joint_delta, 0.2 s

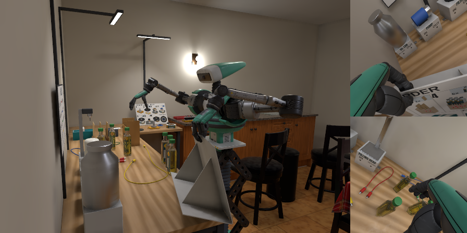R joints 110 89 -82 115 -97 80 -150, 439 -381 358, 1 0 -100, 100 -5 1, 96, tips 15 -12 123, 21 106 124, 4 106 125, -13 107 122, -28 104 102. L joints 81 118 -60 136 95 -72 26, 307 397 304, -11 -1 -99, -99 -8 11, 0, tips 10 -43 123, 22 -52 125, 6 -56 125, -10 -43 56, -22 -42 51. Torso joints 333. Base. Camera 741 1288 547, -32 -93 -15, -94 33 1

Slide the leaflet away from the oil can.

R499498499498499499500500 L477481489474494491488501t513470484i498514493m499518490r500500500l500500500 B500500500
